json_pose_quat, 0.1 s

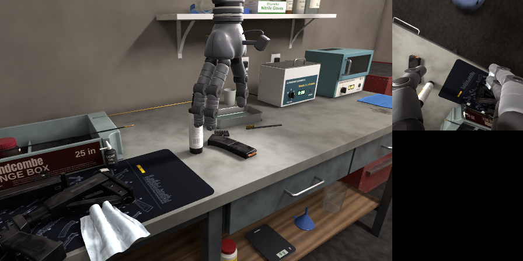R 798 -127 239, 0 0 -100, 2 100 0, 142, tips 0 -83 177, 15 81 179, -15 81 179. Camera 539 364 419, 52 -76 -39, -83 -56 -1
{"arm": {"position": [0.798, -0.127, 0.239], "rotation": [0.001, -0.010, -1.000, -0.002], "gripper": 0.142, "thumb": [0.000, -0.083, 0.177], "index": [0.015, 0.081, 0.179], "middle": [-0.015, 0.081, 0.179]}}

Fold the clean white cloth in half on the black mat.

{"arm": {"position": [0.819, -0.095, 0.217], "rotation": [0.002, -0.032, -0.999, -0.002], "gripper": 0.127, "thumb": [0.000, -0.075, 0.176], "index": [0.015, 0.071, 0.178], "middle": [-0.015, 0.071, 0.178]}}
